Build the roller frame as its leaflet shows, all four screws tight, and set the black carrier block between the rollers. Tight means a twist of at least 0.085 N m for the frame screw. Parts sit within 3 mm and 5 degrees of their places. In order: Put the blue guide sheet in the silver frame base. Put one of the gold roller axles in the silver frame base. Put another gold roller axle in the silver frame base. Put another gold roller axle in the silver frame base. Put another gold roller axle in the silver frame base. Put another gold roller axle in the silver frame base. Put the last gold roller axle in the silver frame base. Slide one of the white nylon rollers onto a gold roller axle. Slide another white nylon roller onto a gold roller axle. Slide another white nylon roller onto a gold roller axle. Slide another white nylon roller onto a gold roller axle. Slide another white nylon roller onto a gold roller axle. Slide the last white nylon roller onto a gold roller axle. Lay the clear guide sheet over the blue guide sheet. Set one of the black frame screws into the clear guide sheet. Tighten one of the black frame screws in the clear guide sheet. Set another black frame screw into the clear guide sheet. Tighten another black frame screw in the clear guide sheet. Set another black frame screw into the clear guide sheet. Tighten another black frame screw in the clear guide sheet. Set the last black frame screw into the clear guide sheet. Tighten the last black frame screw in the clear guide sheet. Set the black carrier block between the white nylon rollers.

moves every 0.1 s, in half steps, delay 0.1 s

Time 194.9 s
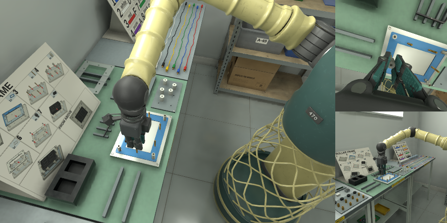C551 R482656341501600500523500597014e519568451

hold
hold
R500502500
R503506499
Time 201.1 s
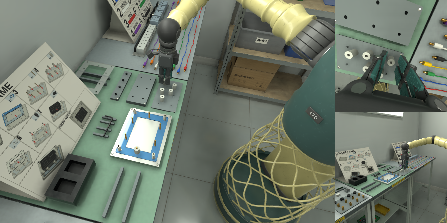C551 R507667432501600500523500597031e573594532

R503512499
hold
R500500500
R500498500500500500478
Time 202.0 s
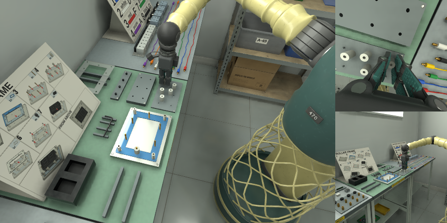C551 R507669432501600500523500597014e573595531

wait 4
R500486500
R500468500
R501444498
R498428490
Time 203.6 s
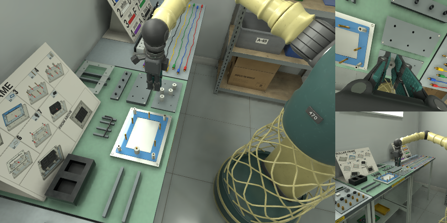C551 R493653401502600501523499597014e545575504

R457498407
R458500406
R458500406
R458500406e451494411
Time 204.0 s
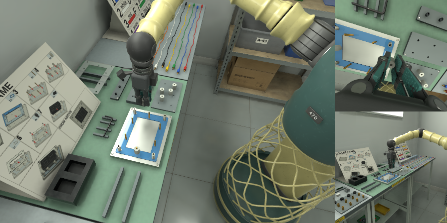C551 R483653381502600501523499597014e532570484

R457498407
R460500411
R464500421
R472504438
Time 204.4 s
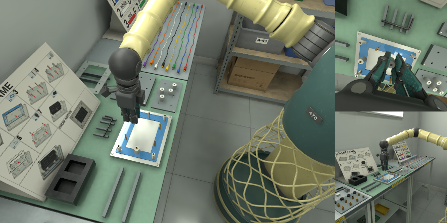C551 R474653361502600500523499597014e523569465

R483512464
R493518486
R498512499
hold
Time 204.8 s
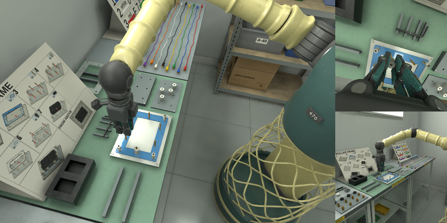C551 R471656354501600500523500597014e521570459

hold
hold
R500500500
R500504500
R501508498
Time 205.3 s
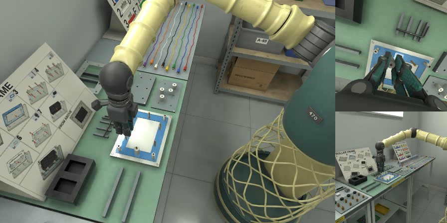C551 R471656354501600500523500597014e521570460

R501510498
R500510500
R500510500
R500510500
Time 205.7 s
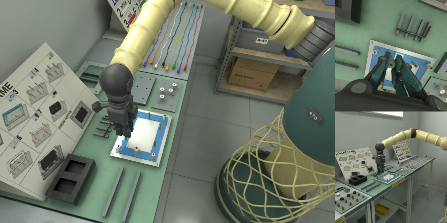C551 R471658354501600500523500597014e521571459

R503510499
R503508499
R501508498
R501510498
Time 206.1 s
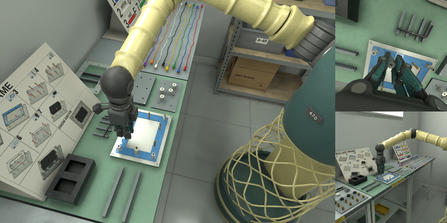C551 R471661354501600500523500597014e521572459

R500510500
R500510500
R501508498
R501508498
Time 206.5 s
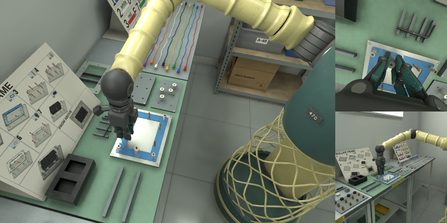C551 R471663354501600500523500597014e520573459

R500510500
R502510501
R502508501
R501508498
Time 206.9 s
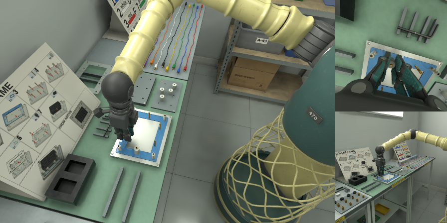C551 R471665354501600500523500597014e520574459

hold
hold
hold
R500500500500500500517
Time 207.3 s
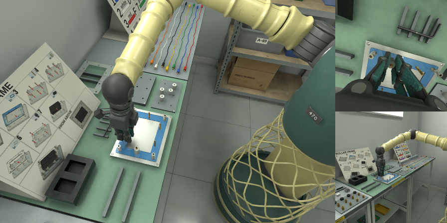C551 R471666354501600500523500597014e520575458

hold
hold
hold
hold
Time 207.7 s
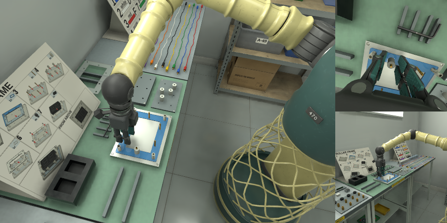C551 R471666354501600500523500597031e520575458

hold
R503482499
R503466503
R514452519500498500500
R526450540500496500500
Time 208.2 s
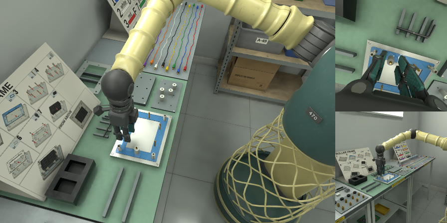C551 R472660356501600500522500597031e521572461

R541468566500494500500
R552490586500492500500
R558500593501490498500
R560500594501490498500e548518599
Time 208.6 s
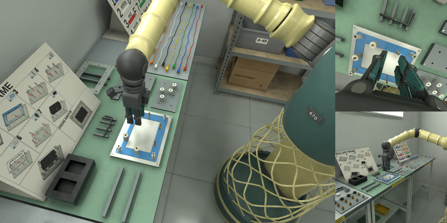C551 R481656370500600499518501598031e527570475

R558500593501492498500
R557500595501492498500
R560502594501492498500
R557502590503490499500
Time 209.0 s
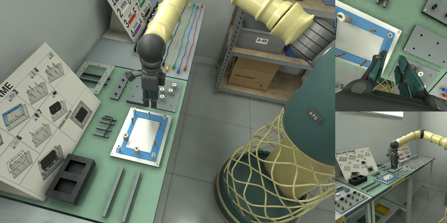C551 R495656393500600499510501599031e543575502

R548514575503492499500
R534524556501494498500
R520530530
R509528510
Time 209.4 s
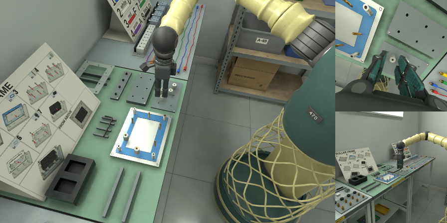C551 R503660406501600499506501600031e553581514

R502516501
hold
hold
R501514498
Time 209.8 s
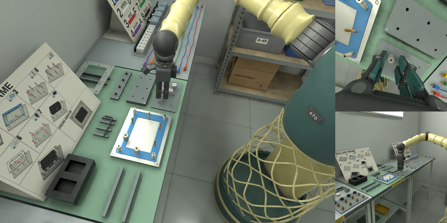C551 R504663407501600500506500600031e553582514

R499528497
R498530499
R500524500
R503514499
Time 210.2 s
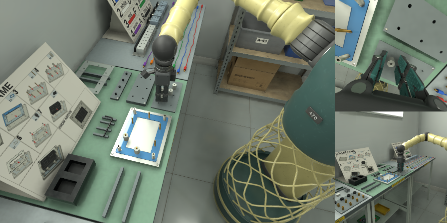C551 R503669407501600500506500600031e551583513

hold
hold
R500498500500500500478
hold
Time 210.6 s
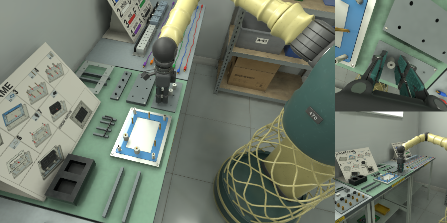C551 R503669407501600500506500600025e551583513

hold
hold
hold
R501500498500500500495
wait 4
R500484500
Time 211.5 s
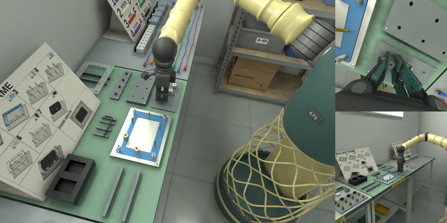C551 R503669406501600500506500600014e551583513

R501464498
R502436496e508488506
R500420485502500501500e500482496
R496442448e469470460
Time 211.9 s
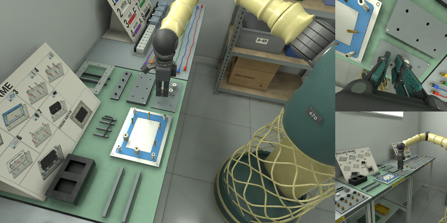C551 R503659406501600499506501600015e553582514

R491476409e442456427
R489494389e432458410
R489498389e436466407
R491498389e440474406
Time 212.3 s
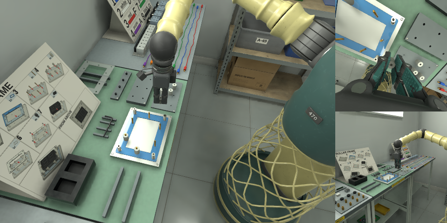C551 R501653383501600501506499600014e539572495

R491498389
R491502389
R491500391
R491500405
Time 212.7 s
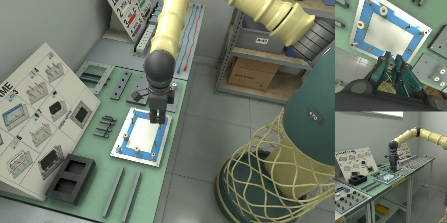C551 R499653362501600501506499600014e530568478

R492504422
R495512452
R499518478
R501514494
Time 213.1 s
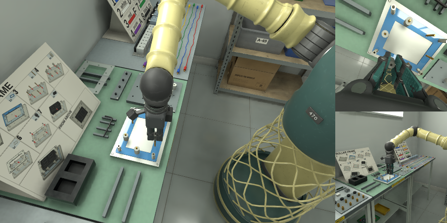C551 R498656348501600501506499600014e523566461

hold
hold
hold
R500502500
R500506500
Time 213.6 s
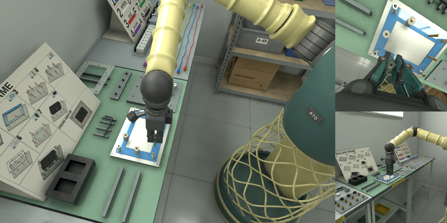C551 R498657347501600500506500600014e523567461

R500508500
R500508500
R502510501
R502510501
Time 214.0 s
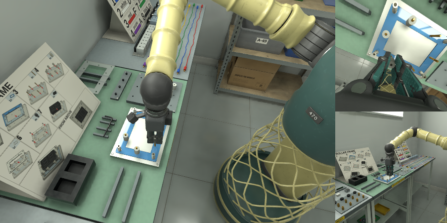C551 R498659348501600500506500600014e522568461

R500510500
R500510500
R501510498
R501508498
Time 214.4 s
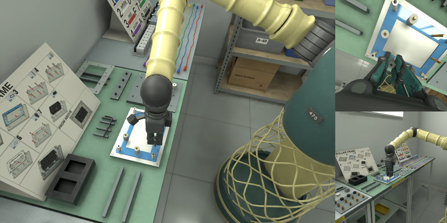C551 R498661348501600500506500600014e522569460

R501508498
R500510500
R500510500
R501510498
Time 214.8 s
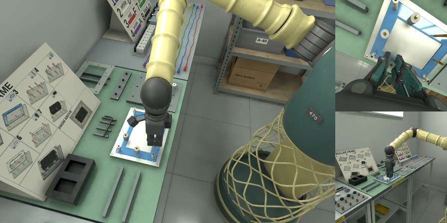C551 R498663348501600500506500600014e522570460

R501510498
R500510500
R502508501
R502508501
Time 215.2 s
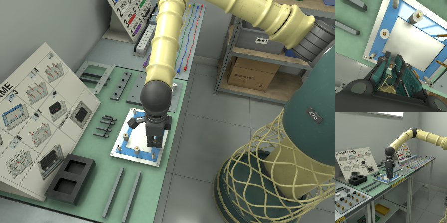C551 R498666348501600500506500600014e521571460

R501506498
hold
R500500500
hold
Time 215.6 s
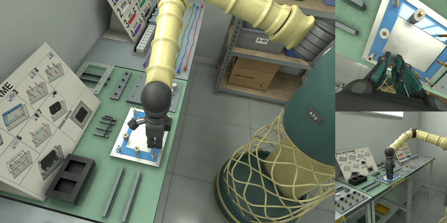C551 R498666348501600500506500600014e521571459

hold
hold
R501500498500500500517
hold
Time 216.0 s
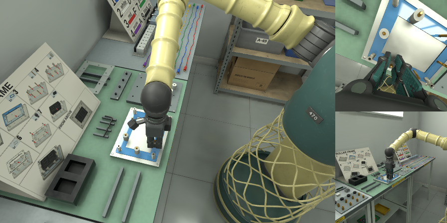C551 R498666348501600500506500600015e521571460

hold
hold
hold
hold
R500486500
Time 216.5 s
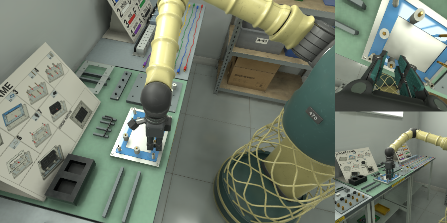C551 R498667348501600500506500600031e521571460

R501468503e505494513
R503452519
R505450539500502500500
R506466570
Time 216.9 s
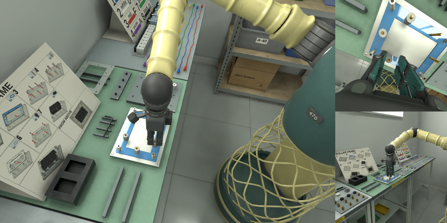C551 R498658352501600500506500600031e524568465

R507488595500504500500
R508500606
R509500604500504500500
R510500602501504498500
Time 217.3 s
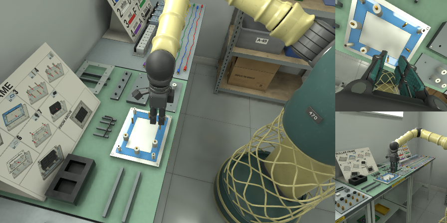C551 R500656374500600499509501600031e534570487

R510500602503504499500
R507500604503504499500e558532588
R507500605503504499500
R508500602
